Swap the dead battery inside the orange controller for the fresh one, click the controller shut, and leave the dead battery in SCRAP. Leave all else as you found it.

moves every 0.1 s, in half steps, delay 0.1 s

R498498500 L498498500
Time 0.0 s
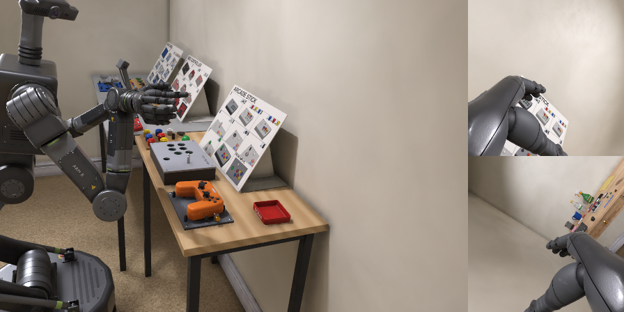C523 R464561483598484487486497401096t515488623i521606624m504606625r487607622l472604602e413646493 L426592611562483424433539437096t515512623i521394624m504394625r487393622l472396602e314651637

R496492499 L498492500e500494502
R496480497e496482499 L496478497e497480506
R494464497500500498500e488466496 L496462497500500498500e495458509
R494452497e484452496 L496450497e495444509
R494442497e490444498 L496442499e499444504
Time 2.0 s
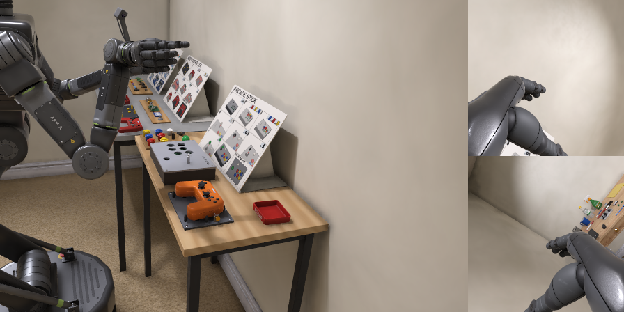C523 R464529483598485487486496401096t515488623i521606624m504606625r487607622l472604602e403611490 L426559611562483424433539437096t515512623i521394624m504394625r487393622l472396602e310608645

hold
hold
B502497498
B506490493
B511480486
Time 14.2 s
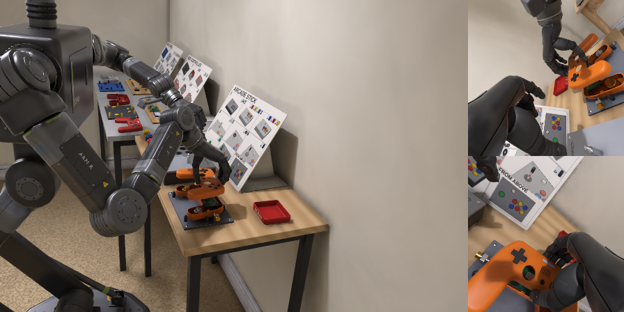C523 R485626503500600500592500538052t516514624i520581625m504581625r488581622l472577609e440611425 L471611546544589491445535576057t515502624i515404626m506456574r490460566l478461560e383562622

R510460423507500481500 L507502467506504501500
R513466405508500477500t501534491 L512508437512508504500
R514472395504498474500 L516516411517514505500
R512476395502498476500 L520522400524518504500
R512478395502500476500t501536490i500479496m501489498r500495499 L521526394526522502500
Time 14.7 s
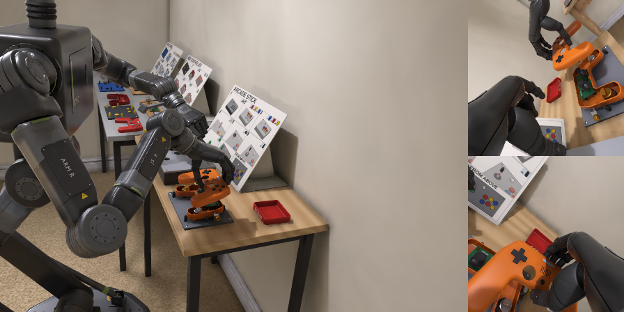C523 R489617482519598505590481539052t516514624i520581625m504581625r488581622l472577609e435610405 L473613533542591496449527582057t515502624i515404626m506456574r490460566l478461560e391577617

R514478395501500478500e448460389 L523528392528520502500
R514478395499500480500e446450390 L523528394530516501500
R512478395499500480500e441442396 L522530398529514498500
R512480395497500481500e439434399 L519538414523508497500
R512480397497500483500t500535491 L514542437516504499500
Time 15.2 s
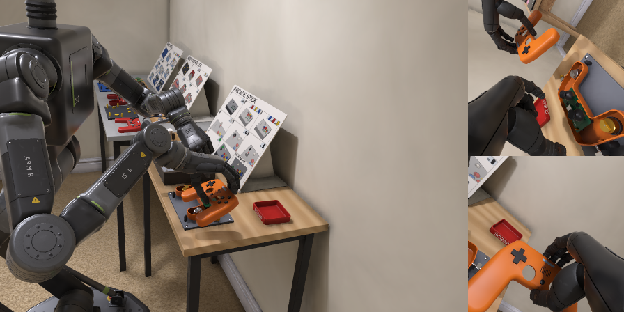C523 R493612455537593505585464539052t516514624i521581625m504581625r487581621l472577609e422600378 L480621507542590512462505593057t515502624i515404626m506456574r490460566l478461560e417597594

R512482409498500488500 L507528467
R510486425497500491500 L502512490502500498500
R507492457
hold
R500498500
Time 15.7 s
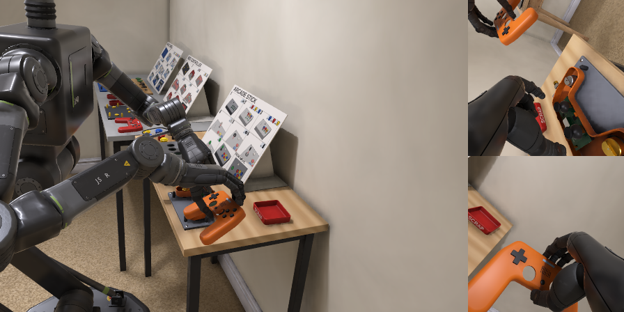C523 R496609437544590504582458540052t515514624i521581625m504581625r487581621l472577609e410583361 L481626501542589517463500593057t515502624i515404626m506456574r490460566l478461560e423602584

hold
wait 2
Rt501534491i500480497m500490498r500496500 L500498502
R499498504 L499498504
hold
hold
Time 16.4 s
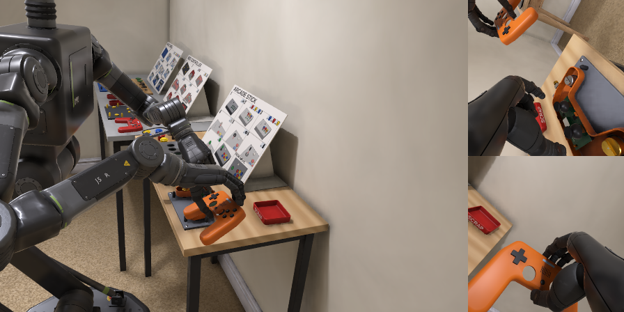C523 R496609437544590503582458540052t515514624i521581625m504581625r487582622l472577609e410583360 L481626501542589517463500593057t515502624i515404626m506456574r490460566l478461560e423602585

hold
L501518504
L503536505
L502542502
L500534502t500498500i500502500
L500520502t500492500i500508500
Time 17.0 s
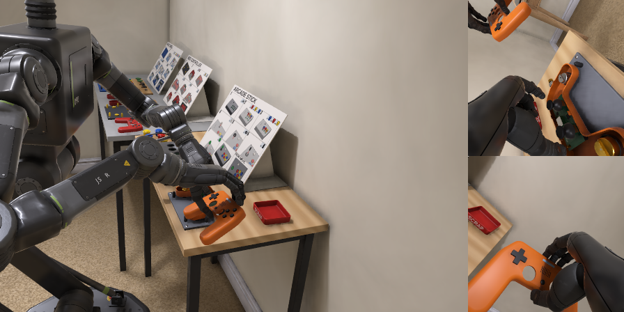C523 R496609437544590503582458540052t515514624i521581625m504581625r487582622l472577609e410583360 L482632502542589517463500593057t515502624i515404626m506456574r490460566l478461560e420603585

R500500502 L500510502t500488500i500511500
Lt500489500i500511500
Lt500499500i500501500
R500498502 Lt500496500i500504500m500500498r500500499l501500498
Lt500491500i501509500m500500497r500500497l501500497
Lt500490500i501510500m500500497
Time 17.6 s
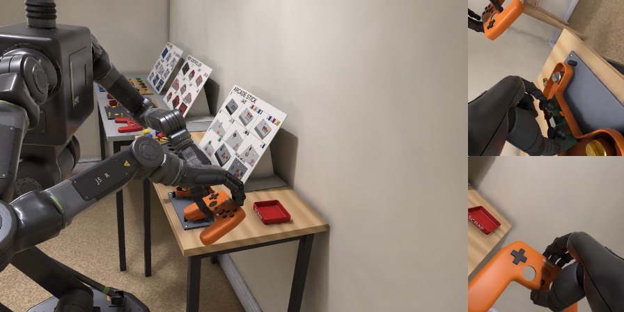C523 R496609437544590503582458540052t515514624i521581625m504581625r487582622l472577609e410583361 L481635502542589517463500593044t515494625i515413626m506456574r490460566l479461560e419604585

Lt501488500i501512500m500500497r500500497l501500497
L500490502m500500497r500500497
L500478502m500500497r500500497l501500498
L502464502t500488499i500511499m500500497r500500497l500500498
L502458500m500500497r500500497l500500498
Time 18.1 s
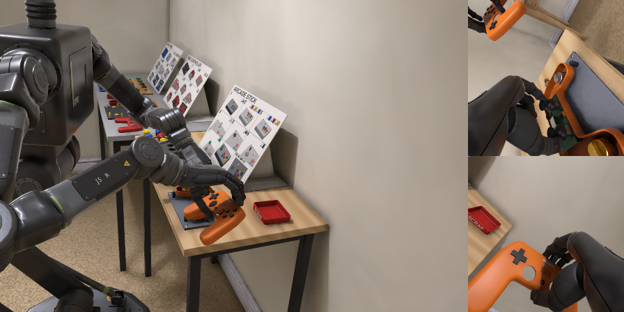C523 R496609437544590503582458540052t515514624i521581625m504581625r487582622l472577609e410583361 L481633502542589517463500593042t516492625i515415626m506456569r490460561l479461555e420604585

L500470500m500500497l500500498
L498486502m500500497r499499498l500499498
L500496502m500500497
Lm500499498l500499499
Lr500499499l500499499
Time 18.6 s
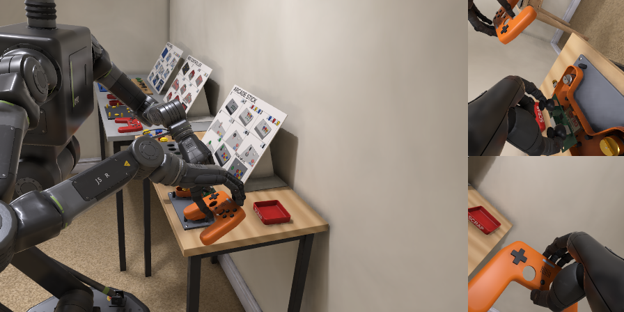C523 R496609437544590503582458540052t515514624i521581625m504581625r487582622l472577609e410583361 L481627502542589517463500593041t515492624i515415625m506456564r490459557l479460552e422602585

Ll500499499
Lr500499499l500499499
Lr500498499
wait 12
L526486502
L554476502
L581482502
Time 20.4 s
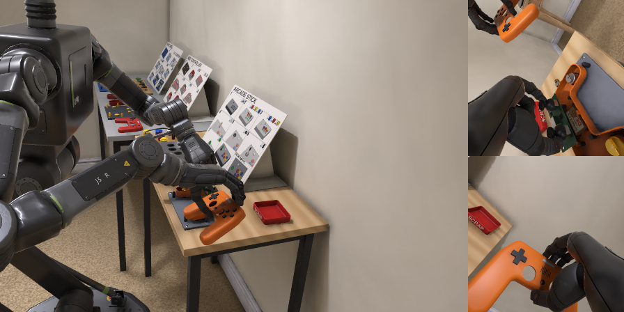C523 R496609437544590503582458540052t515514624i521581625m504581625r487582622l472577609e410583361 L485626502543589517463500593042t515492624i515415625m506455563r490457556l478458551e423602584

L588502504500500498500
L585534503501498496500
L569560499501498494500
L543570499
L522566499501498496500
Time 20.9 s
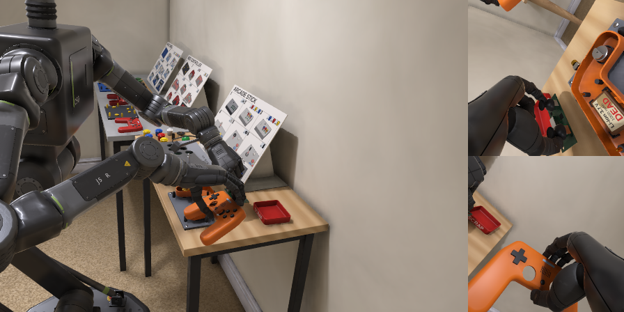C523 R496609437544590503582458540052t515514624i521581625m504581625r487582622l472577609e410583361 L504633502544588518462500592042t515492624i515415625m506455563r490457556l478458551e431599579

L508550499501498496500
L502536500t500492500i501509500
L500520502t500497500i500503500
Lt500501500i500499500
Lt500501500i500499500
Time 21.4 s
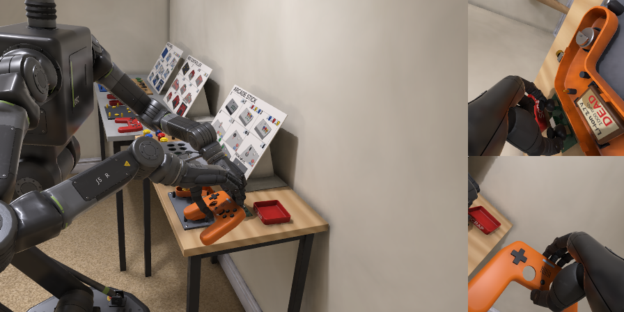C523 R496609437544590503582458540052t515514624i521581625m504581625r487582622l472577609e410583361 L507643501546587519461500592043t515493624i515415625m506455563r490457556l478458551e429603576

Lt500501500i500498500
Lt500502500i500498500
Rt502534491r501495499 Lt500505500i500494500m500500502r500501501l500501501
Lt500508500i500491500m500501506r500501502
Li500493500r500502506l501502505
Lm500500506r500501504l501501504
Lm500500506
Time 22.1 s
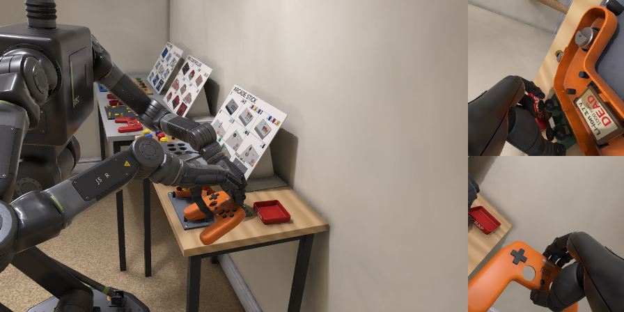C523 R496609437544590503582458540052t515514624i521581625m504581625r488581621l472577609e410583361 L507643501545587519461500592057t515502624i515404625m506456568r490459560l478460554e429603576

Lr500502503l500500502
Lr500502503
Lr500501503l500500502
Ll500500502
Lr500499502
L500490502l500500502
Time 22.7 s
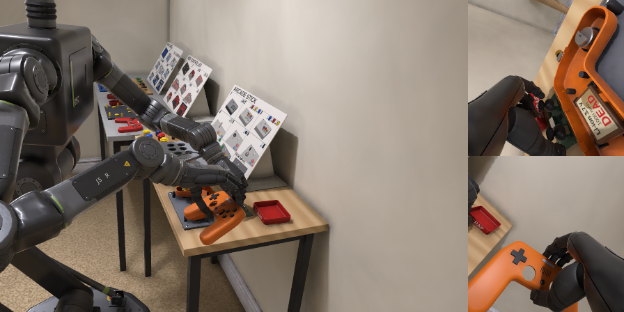C523 R496609437544590503582458540052t515514624i521581625m504581625r488581621l472577609e410583361 L507643501545587519461500592057t515502624i515404625m506456574r490460565l478461558e429603576

L500472502
L490454502l501500501
L473440502498502500500
L446444506498504502500t500495500i500506500
L418458507499504508500
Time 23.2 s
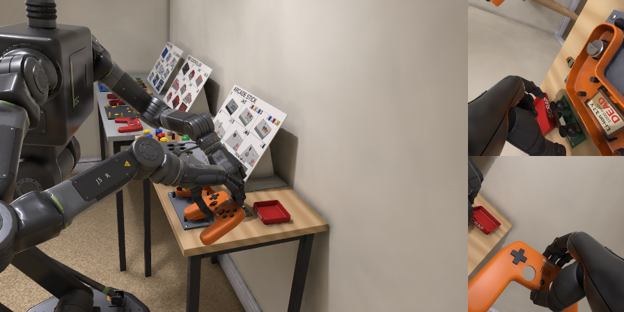C523 R496609437544590503582458540052t515514624i521581625m504581625r488581621l472577609e410583361 L503633502546587518462501592057t515502624i515404625m506456574r490460566l479461560e429601578

L405484510498502510500t500495500i500505500
L416510507t500495500i500505500
L443520505500498502500t500498500i500502500
L471514504t500494500i500507500m500500499r500500499l500500499
Lt500499500i500501500m500500501r499500500l500501500
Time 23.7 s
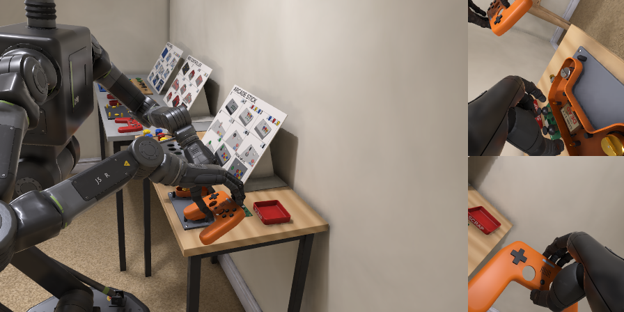C523 R496609437544590503582458540052t515514624i521581625m504581625r488581621l472577609e410583361 L485632503542589517463500593046t515495624i515412625m506456574r490460566l479461560e421603584

Lt500495500i500506500m500501500l500500499
Lt500501500i500499500m500500501r500500501l500500501
L502502500t500501500
L500524500t500501500
L500548502
L500552502
